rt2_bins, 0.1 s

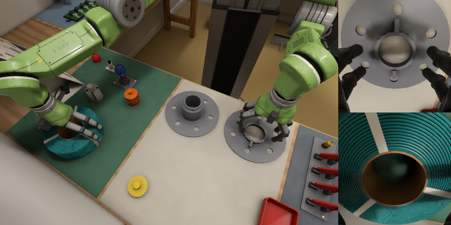R 612 -475 42, 0 0 -100, -13 99 0, 126, tips 19 -91 134, 18 92 135, -18 92 135, -18 -93 134. L 443 110 52, 0 0 -100, 22 98 0, 88, tips 18 52 147, 18 -52 147, -18 -52 147, -18 52 147. Base. Camera 771 -59 576, -49 -20 -85, -29 96 -5

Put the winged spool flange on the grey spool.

0 128 128 140 128 128 128 0 128 128 128 128 128 128 128 128 128 128 128 128 128 128 128 128 128 128 77 128 128 128 128 128 128 128 128 128 128 128 128 128 128 128
